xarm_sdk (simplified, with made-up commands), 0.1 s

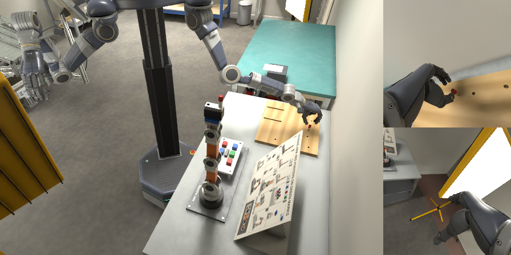R 348 -437 470, 0 0 -100, 100 0 0, 96, tips 15 -12 123, 21 106 124, 4 106 125, -13 107 122, -28 104 102. L 395 735 84, 5 21 -98, -21 -95 -21, 29, tips 15 -25 124, 23 -69 125, 6 -69 125, -10 -40 66, -22 -39 60. Base. Camera 1245 -67 972, -73 14 -67, 22 98 -3
right.set_servo_cartesian([348.0, -436.8, 470.0, -179.9, -0.1, 90.0])
right.set_gripper_position(850)
right.move_thumb(14.9, -12.0, 123.1)
right.move_index(21.1, 105.7, 124.2)
right.move_middle(3.9, 106.3, 125.3)
right.move_ring(-12.6, 106.7, 121.6)
right.move_little(-28.2, 104.4, 102.2)
left.set_servo_cartesian([394.7, 735.1, 84.2, -167.6, -0.2, -12.6])
left.set_gripper_position(255)
left.move_thumb(14.7, -24.9, 123.9)
left.move_index(23.3, -68.8, 125.3)
left.move_middle(5.9, -68.6, 125.4)
left.move_ring(-9.7, -39.9, 66.3)
left.move_little(-21.5, -38.9, 59.7)
base.move(0.0, 0.0, 0.0)

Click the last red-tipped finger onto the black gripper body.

right.set_servo_cartesian([348.0, -436.6, 470.1, -179.8, -0.1, 90.0])
left.set_servo_cartesian([394.3, 734.7, 67.8, -167.3, -0.4, -12.6])
left.set_gripper_position(200)
left.move_thumb(14.6, -27.3, 123.9)
left.move_index(23.3, -64.4, 125.3)
left.move_middle(5.9, -63.8, 125.4)
left.move_little(-21.7, -38.9, 59.3)
base.move(0.2, -0.1, 0.0)
